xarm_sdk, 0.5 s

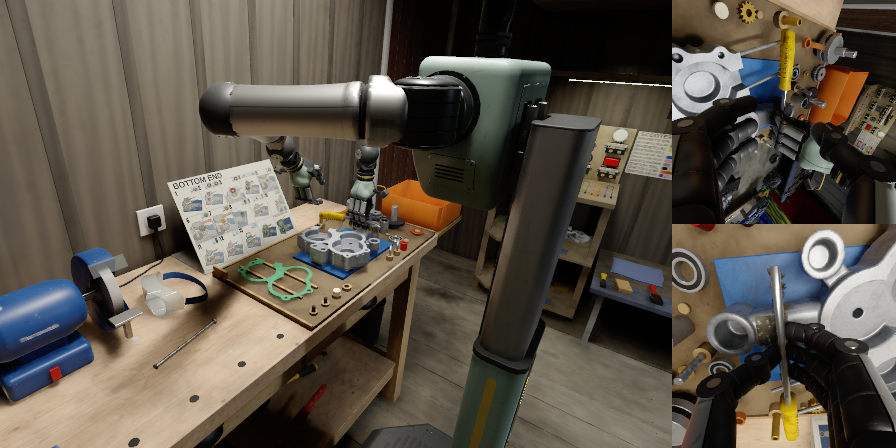R 449 -205 119, 0 0 -100, 0 100 0, 1, tips 0 -10 143, 23 8 146, 0 8 146, -23 8 146. L 543 -68 235, 0 -70 -71, 13 -70 70, 49, tips 0 35 145, 23 -33 147, 0 -33 147, -23 -33 147. Base. Camera -198 833 632, 54 -74 -40, -80 -60 4
right.set_servo_cartesian([449.1, -205.0, 118.6, -180.0, -0.1, 180.0])
right.set_gripper_position(7)
right.move_thumb(0.0, -10.5, 143.1)
right.move_index(23.0, 8.2, 145.7)
right.move_middle(0.0, 8.3, 146.1)
right.move_ring(-23.0, 8.4, 146.2)
left.set_servo_cartesian([543.3, -68.4, 234.9, 135.4, 5.3, 5.0])
left.set_gripper_position(333)
left.move_thumb(0.0, 34.6, 144.9)
left.move_index(23.0, -32.7, 146.7)
left.move_middle(0.0, -32.5, 146.8)
left.move_ring(-23.0, -32.6, 147.1)
base.move(0.0, 0.0, 0.0)

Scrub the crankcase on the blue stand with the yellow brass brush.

right.set_servo_cartesian([425.1, -205.1, 115.2, -179.9, -0.3, 180.1])
right.set_gripper_position(2)
right.move_thumb(0.0, 16.9, 126.8)
right.move_index(23.0, -8.7, 138.0)
right.move_middle(0.0, -8.2, 139.0)
right.move_ring(-23.0, -8.8, 138.2)
left.set_servo_cartesian([544.5, -68.5, 234.1, 135.5, 5.3, 5.0])
left.set_gripper_position(339)
left.move_thumb(0.0, 34.7, 144.8)
left.move_index(23.0, -32.9, 146.7)
left.move_middle(0.0, -32.7, 146.8)
left.move_ring(-23.0, -32.7, 147.1)
base.move(0.1, 0.0, 0.0)
